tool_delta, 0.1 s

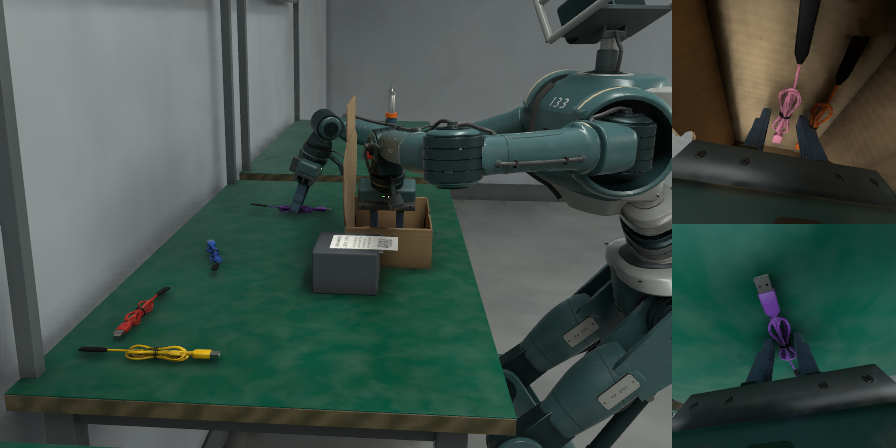R -92 423 1673, -34 94 7, -17 1 -99, 28. L 105 415 1406, 4 94 34, -100 1 10, 37. Base. Camera 441, 0 27 96, 100 0 0

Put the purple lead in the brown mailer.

R500500499500500500489 L501500502500500500501 B500500500
